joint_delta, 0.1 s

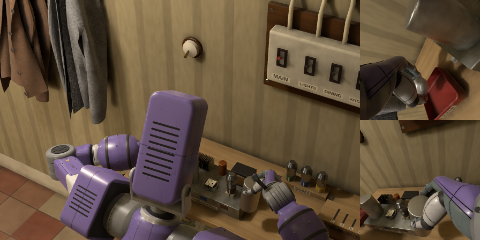R joints 83 52 -53 128 -127 57 -94, 493 -32 980, 0 71 -71, 100 0 0, 50, tips 14 14 124, 21 77 125, 4 79 125, -13 75 122. L joints 74 68 -53 124 24 -91 40, 493 366 886, -1 54 -84, -100 -4 -2, 31, tips 15 -25 124, 21 -72 125, 4 -71 125, -12 -66 122. Torso joints 375. Base. Camera -652 -684 2335, 60 48 -64, 60 -80 -4

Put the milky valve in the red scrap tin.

R500500500500500500500484t501535490i499480496m501488497r501495499 L466506484499456545512485t503470490i498521494m500510497 B500500500
